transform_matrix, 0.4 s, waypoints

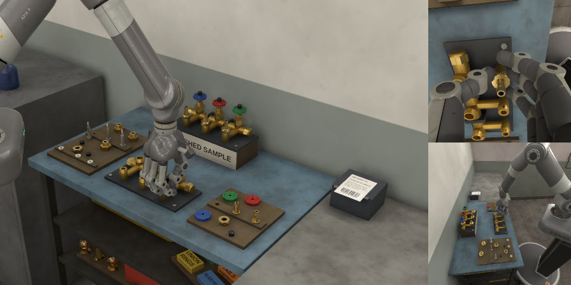R 528 33 58, 0 -1 -100, -85 -52 0, 17, tips 0 -19 175, 30 4 174, 0 21 179, -30 13 178. Base. Camera 324 -1283 917, 22 85 -48, 97 -24 2
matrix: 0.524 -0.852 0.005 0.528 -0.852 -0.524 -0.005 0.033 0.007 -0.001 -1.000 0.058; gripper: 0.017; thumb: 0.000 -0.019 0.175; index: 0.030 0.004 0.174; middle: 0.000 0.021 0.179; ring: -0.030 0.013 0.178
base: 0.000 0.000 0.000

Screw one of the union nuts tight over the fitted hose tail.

matrix: 0.302 -0.953 0.003 0.526 -0.953 -0.302 0.000 0.035 0.001 -0.003 -1.000 0.058; gripper: 0.000; thumb: 0.000 0.004 0.164; index: 0.030 0.001 0.172; middle: 0.000 -0.001 0.170; ring: -0.030 -0.006 0.169
